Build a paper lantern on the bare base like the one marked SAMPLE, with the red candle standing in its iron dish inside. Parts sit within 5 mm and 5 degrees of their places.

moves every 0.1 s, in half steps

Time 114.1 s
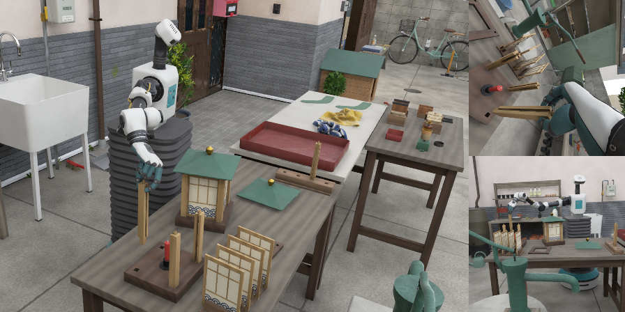C524 R444669555480589458589500455019t515529624i524563625m507563625r491538558l479541552e416654657

R463582475498498498500
R475568486
R483556496
R492542503
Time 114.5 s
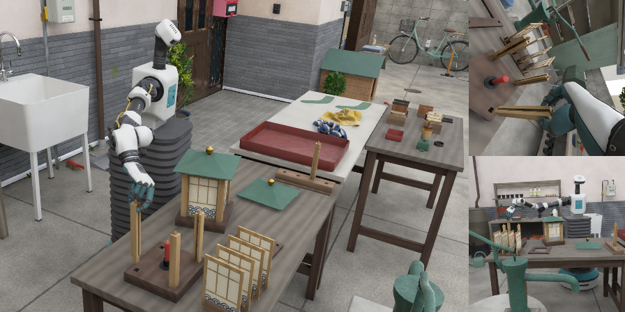C524 R440683551480588457590499456019t515529624i524563625m507563625r491538558l479541552e411657657

R497530506
R499514508
hold
hold
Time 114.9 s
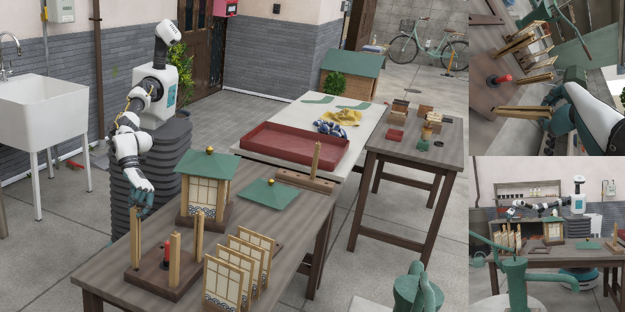C524 R440686551480588457590499456019t515529624i524563625m507563625r491538558l479541552e409658657

hold
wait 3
R499498508
R501502506
R503504506
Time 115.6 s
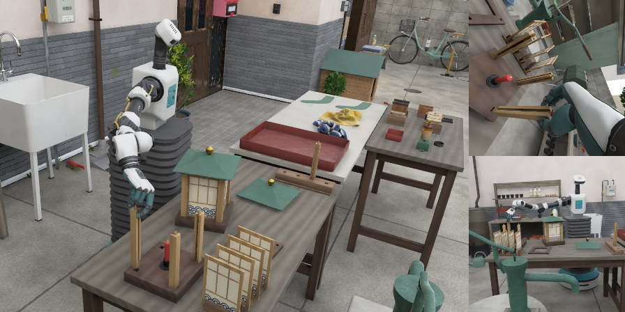C524 R440687551480588457590499456019t515529624i524563625m507563625r491538558l479541552e409658657

R503506506
R501508508
R499508508
R497506506
